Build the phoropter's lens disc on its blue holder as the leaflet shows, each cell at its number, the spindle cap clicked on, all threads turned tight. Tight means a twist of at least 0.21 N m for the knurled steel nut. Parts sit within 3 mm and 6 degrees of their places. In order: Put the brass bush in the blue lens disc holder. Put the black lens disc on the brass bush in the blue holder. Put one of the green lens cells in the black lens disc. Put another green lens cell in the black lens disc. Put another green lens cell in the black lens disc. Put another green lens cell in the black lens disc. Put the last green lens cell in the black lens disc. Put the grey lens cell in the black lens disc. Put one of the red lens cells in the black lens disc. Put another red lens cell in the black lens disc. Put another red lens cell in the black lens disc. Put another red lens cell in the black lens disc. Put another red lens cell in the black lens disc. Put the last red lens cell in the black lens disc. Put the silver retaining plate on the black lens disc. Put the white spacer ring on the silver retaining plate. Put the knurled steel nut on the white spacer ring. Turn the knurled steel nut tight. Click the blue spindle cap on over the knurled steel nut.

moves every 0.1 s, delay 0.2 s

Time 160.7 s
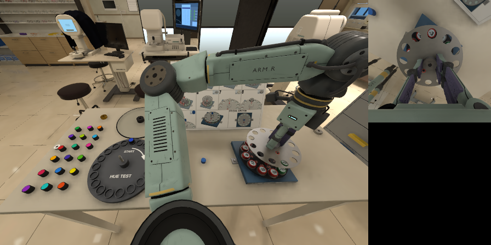C544 R573582307500600500582500558029e487544325

hold
R500500500
hold
R500501500
R500506500
R500511500
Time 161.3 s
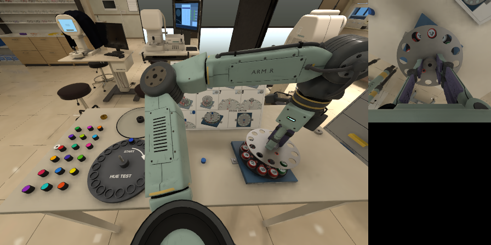C544 R573583307500600500581500558029e487544325

R500516500
R500518500e497505502
R500515500
R500510500
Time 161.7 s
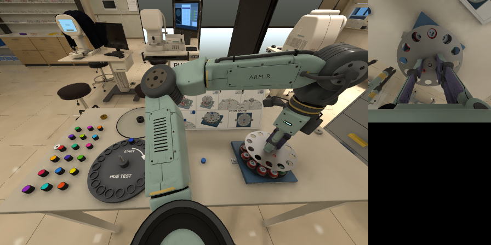C544 R573588307500600500581500558029e487547326

R500507500
R500505500
R500504500
R500504500
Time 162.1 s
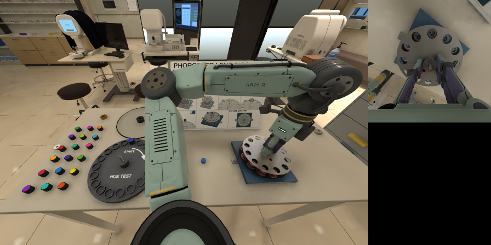C544 R573593307500600500581500558029e486548326

R500504500
R500504499
R500503500
R500501500
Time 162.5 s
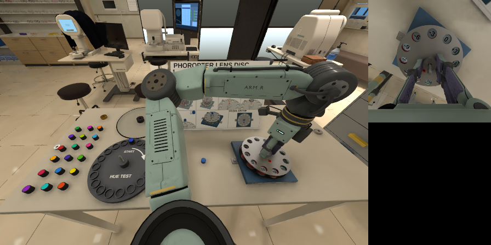C544 R573595307500600500581500558029e486549327

hold
hold
R500501500500500500511
hold
hold
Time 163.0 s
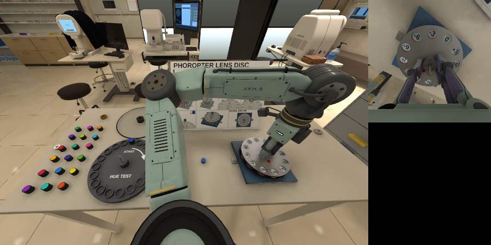C544 R573596307500600500581500558029e486550327

hold
hold
hold
hold
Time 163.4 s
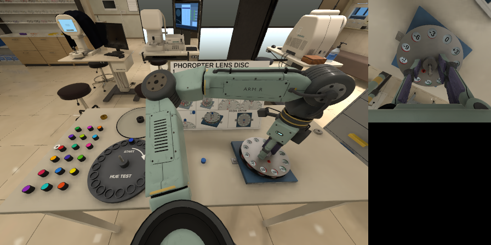C544 R573596307500600500582500558040e486550327

hold
R500489500
R499476500e501488495
R496465500e499483492
R489462501500498500500e493484491
R472472502500497500500e476492491
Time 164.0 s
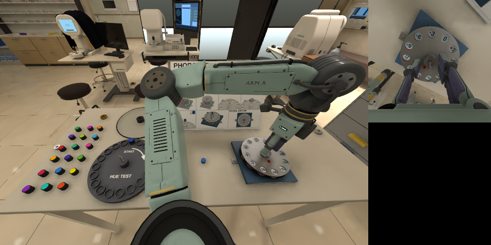C544 R573590307500600500581500558040e486548326

R455487502500496500500e459503490
R447495503500495500500e450510488
R445498504500495501500e450513486
R445499504499495501500e450515483
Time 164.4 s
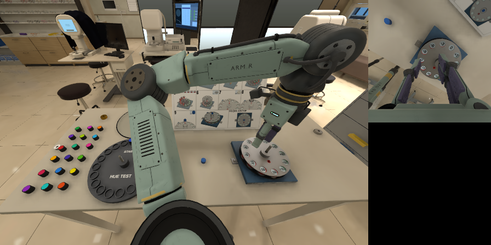C544 R559579308501600501579499562040e476544322

R445500504499495501500e448509474
R445500503500495501500e446502463
R444500503500495501500e446497453
R444501503499496501500e451503453
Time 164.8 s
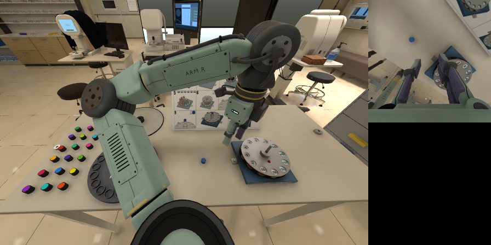C544 R536579310501600500574499567040e454550314

R445501504499496501500e456501448
R444501504500495501500e460496439
R444500503500495501500e466496437
R445500503500495501500e474500442
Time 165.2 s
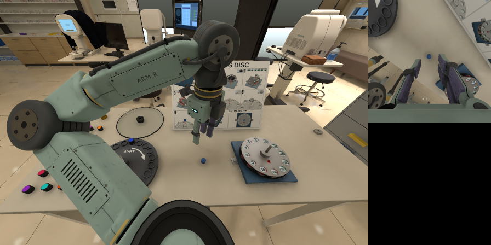C544 R512579312501600500569499572040e432551294

R445501504500495501500e479500442
R444501504500495501500e485498443
R445501503500495501500e490498447
R446501504500495501500e495495451
